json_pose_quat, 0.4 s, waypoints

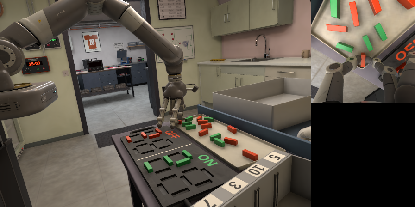R 660 82 32, -2 -3 -100, -68 -73 4, 9, tips 0 -17 176, 30 119 161, 0 16 177, -30 119 161. Camera 398 -765 337, 19 95 -24, 97 -22 -11
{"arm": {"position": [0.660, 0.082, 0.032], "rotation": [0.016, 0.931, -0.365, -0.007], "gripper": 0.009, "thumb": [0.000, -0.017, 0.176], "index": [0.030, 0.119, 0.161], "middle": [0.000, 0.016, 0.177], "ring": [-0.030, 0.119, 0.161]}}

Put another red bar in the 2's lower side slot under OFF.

{"arm": {"position": [0.654, 0.080, 0.054], "rotation": [0.017, 0.938, -0.345, -0.006], "gripper": 0.000, "thumb": [0.000, -0.014, 0.174], "index": [0.030, 0.108, 0.170], "middle": [0.000, 0.011, 0.176], "ring": [-0.030, 0.113, 0.166]}}
